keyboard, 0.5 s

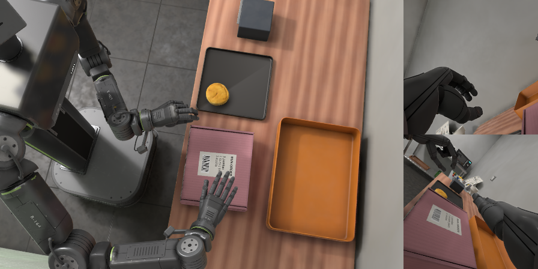R 33 1123 124, 15 93 33, 39 -36 85, 25, tips 46 87 62, 23 121 81, 4 129 86, -15 122 82, -33 103 72. L -24 1094 356, 83 53 16, -52 85 -10, 18, tips 13 -24 105, 20 -55 105, 5 -54 105, -9 -34 55, -18 -33 50. Base. Camera 1284, 0 96 27, 100 0 0

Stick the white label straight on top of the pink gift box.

esc
